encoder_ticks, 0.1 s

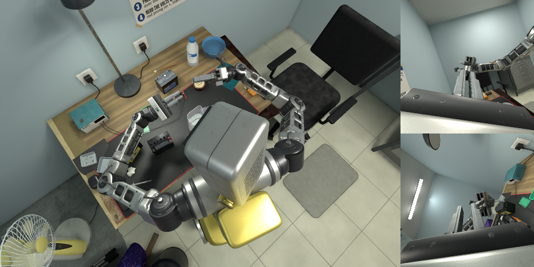R joints 51 44 -48 93 -23 49 -22, 486 -64 320, 7 98 18, 49 12 -86, 20. L joints 50 42 -61 94 -1 48 -142, 461 28 293, 3 -93 36, -82 -23 -53, 9. Torso joints 359. Base. Camera 26 120 1019, 31 -14 -94, -40 -92 0
2627,2552,1496,3108,1781,2608,1799,20,2618,2525,1355,3113,2035,2589,428,9,359,0,0,2048

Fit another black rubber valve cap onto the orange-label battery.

2605,2518,1506,3110,1802,2589,1791,20,2565,2481,1413,3131,2070,2567,366,7,359,0,0,2048
